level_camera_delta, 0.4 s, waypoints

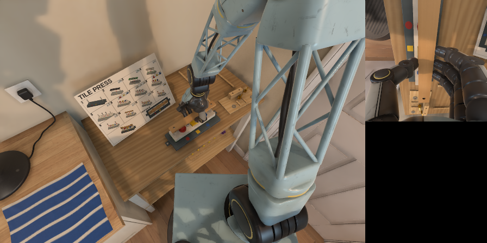R 53 722 479, -4 100 5, -59 -6 80, 26, tips 0 -26 175, 30 23 178, 0 23 178, -30 23 178. Base. Head 1 59. Camera 1645, 0 85 52, 100 0 0

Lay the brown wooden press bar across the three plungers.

R500519500500500500485t500518494i500491497m500490497r500491497 B500500500 E500501
